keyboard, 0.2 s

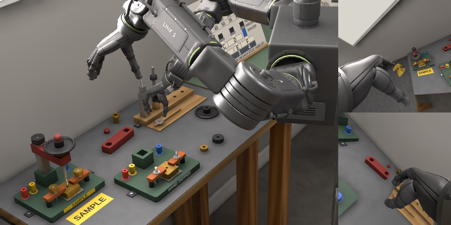R -100 902 1571, -3 100 0, -86 -2 51, 43, tips 13 12 104, 20 67 106, 5 69 105, -8 34 55, -18 33 50. L -151 538 1118, 0 100 0, 97 0 -26, 81, tips 13 10 103, 18 -89 104, 3 -90 105, -11 -90 102, -24 -88 86. Base. Camera 1010, -3 50 87, 100 7 0

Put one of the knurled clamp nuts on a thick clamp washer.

R> d23 f4 w42 e8 x1 thumb 0 -1 0 index 1 3 0 middle 0 3 0
